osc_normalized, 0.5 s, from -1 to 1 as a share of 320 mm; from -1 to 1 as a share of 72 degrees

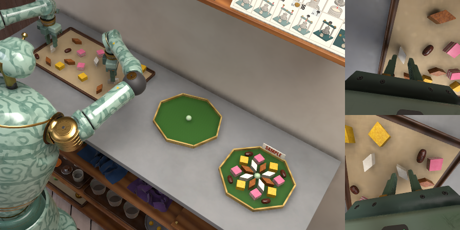R 625 -143 46, -1 0 -100, -93 -37 1, 32. L 673 233 51, -1 1 -100, -6 -100 -1, 31. Base. Camera -581 -902 1377, 63 23 -74, 43 -90 8

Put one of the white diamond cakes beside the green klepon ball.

[0.001, -0.004, -0.051, 0.007, 0.001, 0.000, 0.43, 0.001, -0.001, -0.056, 0.000, 0.000, 0.000, 0.44, 0.000, 0.000, 0.000]
